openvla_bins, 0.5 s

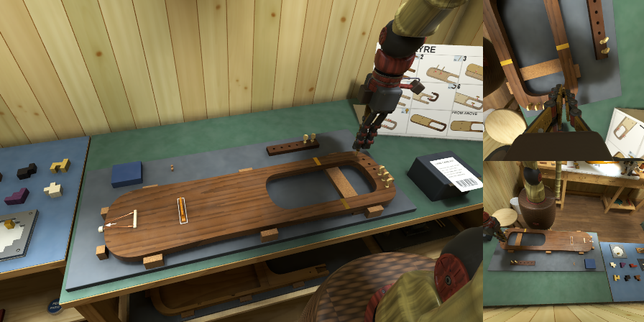R 327 -53 785, -2 73 68, -4 -68 73, 4. Camera 622, 0 -73 -68

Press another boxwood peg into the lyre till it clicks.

161 147 117 129 102 103 0
